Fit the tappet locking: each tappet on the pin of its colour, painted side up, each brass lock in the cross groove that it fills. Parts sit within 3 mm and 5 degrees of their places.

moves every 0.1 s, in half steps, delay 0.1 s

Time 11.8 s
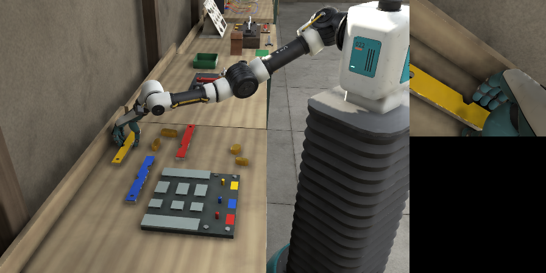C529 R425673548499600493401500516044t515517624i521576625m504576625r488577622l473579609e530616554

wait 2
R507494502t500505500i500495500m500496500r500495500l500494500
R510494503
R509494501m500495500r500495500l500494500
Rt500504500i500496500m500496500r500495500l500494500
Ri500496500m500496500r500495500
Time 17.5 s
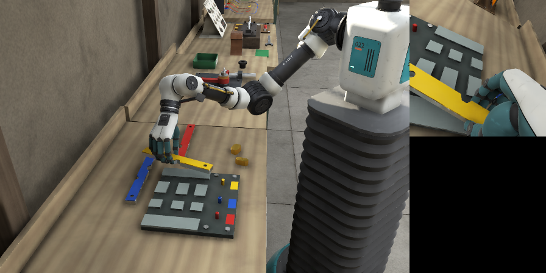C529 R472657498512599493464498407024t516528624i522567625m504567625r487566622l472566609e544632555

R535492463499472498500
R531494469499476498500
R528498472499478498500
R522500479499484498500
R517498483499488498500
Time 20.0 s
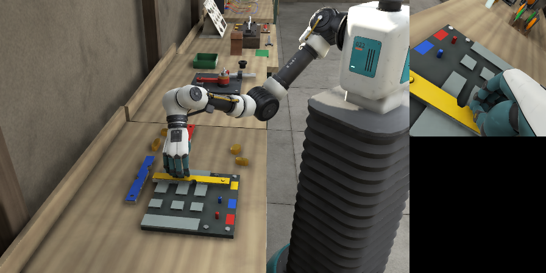C529 R482664488512599496489497401000t516551616i521557622m505558622r488562620l472566609e547633545

R502496499t501502500i500501501m499507504r500503501l500502500
R500480500499504498500t499467508i500520503m499517503r500512501l500512500
R497460503499508496500m500516502
R489458511500516494500t499472505m500511500r500510500l500509500
R483474517498524488500t500489502i500504500
R481488522496530484500
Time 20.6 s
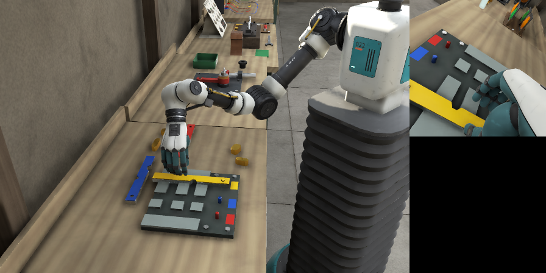C529 R481658489514599495483497402039t515521623i521576625m504575625r488574621l472578609e545632546

R479496523496534484500r500501500
R477498524496534484500
R477496524494534483500
R477496524492536484500
R479498523491536486500
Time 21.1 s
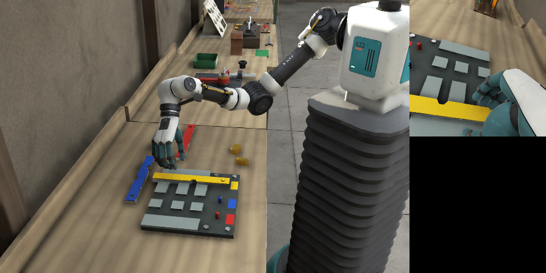C529 R475657494526595485454498411044t515517625i521576625m504577625r488577621l472579609e543631553

R479498523491534486500
R479496525491534486500
R479496525489534487500
R479498525487534488500
R479498525488536490500
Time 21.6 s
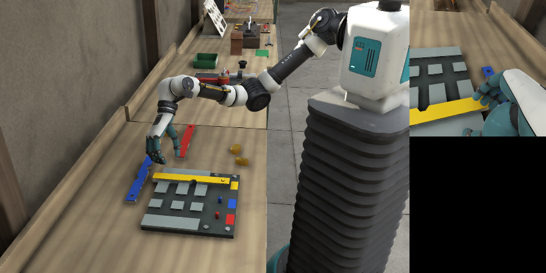C529 R468657500531589467428499430044t515517625i521576625m504577625r488577621l472579609e543632562

R479500525488536490500
R481498522486534490500
R481498524484534491500
R481498524485534493500
R481498524485536495500
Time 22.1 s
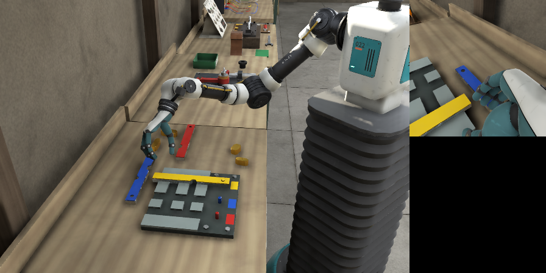C529 R462657506525581447410500456044t515517625i521576625m504577625r488577621l472579609e545634571

R481498524483534496500
R483500523483534496500
R483498523483534496500
R483498523482534498500
R483498522483534500500
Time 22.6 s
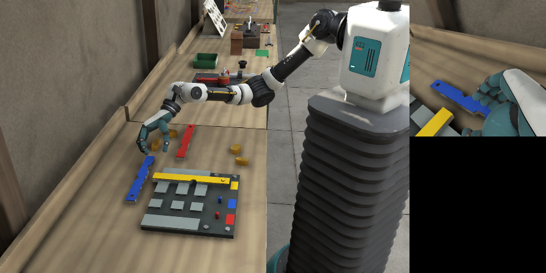C529 R456657512510571430401500487044t515517625i521576625m504577625r488577621l472579609e550636579

R486500518485532499500
R489502515487526501500
R492504512492520501500
R496504506496510500500
R500500500498504501500
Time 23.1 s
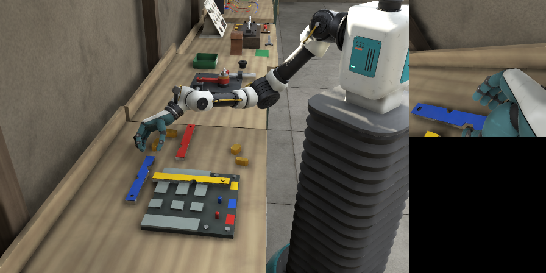C529 R451658516490561421401500512044t515517625i521576625m504577625r488577621l472579609e555639581

R502496499
hold
hold
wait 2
R501498497
hold
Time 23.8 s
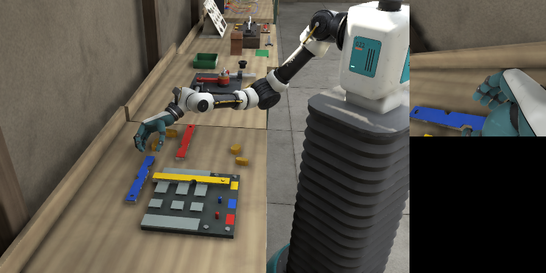C529 R450658516489561421401500514044t515517625i521576625m504577625r488577621l472579609e556640580

hold
hold
R502494493508500499500
R500494483520500497500
R496494474528500496500
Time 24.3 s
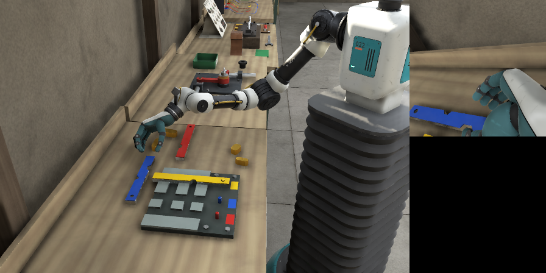C529 R450658516489564424401500514044t515517625i521576625m504577625r488577621l472579609e555640579

R497496469535500495500
R496496467538500494500
R495498465538500494500
R494500466538500494500
R494502466539500496500
